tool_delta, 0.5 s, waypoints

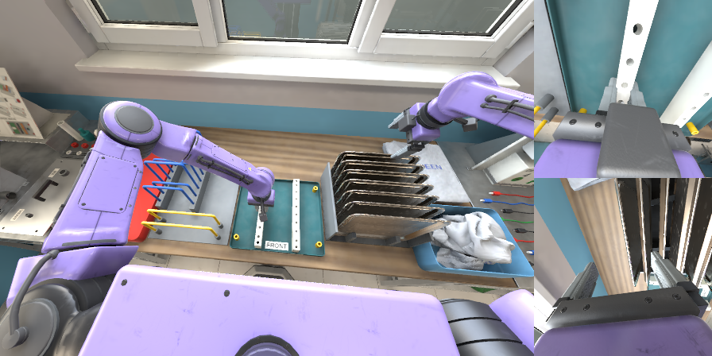R 410 416 400, 3 95 31, -9 31 -95, 94. L -20 683 283, 0 100 0, 100 0 -9, 24. Base. Head 5 58. Camera 1530, 0 85 53, 100 0 0

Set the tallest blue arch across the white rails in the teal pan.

R500500500 L500500510500500500520 B500500500
